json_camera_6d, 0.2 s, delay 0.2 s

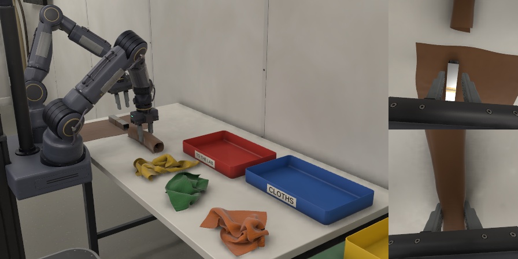R -207 34 1969, 2 94 33, 83 -20 52, 34. L -325 -109 2110, 10 92 38, -83 29 -48, 30. Base. Camera 1504, -2 -94 -33
{"right": {"position": [-0.207, 0.034, 1.969], "rotation": [-0.554, -0.262, 0.790, 0.832, -0.202, 0.517], "gripper": 0.034}, "left": {"position": [-0.325, -0.109, 2.110], "rotation": [0.550, 0.264, -0.792, -0.829, 0.286, -0.481], "gripper": 0.030}, "base": [0.000, 0.000, 0.000]}

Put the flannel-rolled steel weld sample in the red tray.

{"right": {"position": [-0.202, -0.001, 1.954], "rotation": [-0.554, -0.262, 0.790, 0.832, -0.203, 0.516], "gripper": 0.025}, "left": {"position": [-0.325, -0.109, 2.110], "rotation": [0.550, 0.264, -0.792, -0.829, 0.286, -0.481], "gripper": 0.030}, "base": [0.000, 0.000, 0.000]}
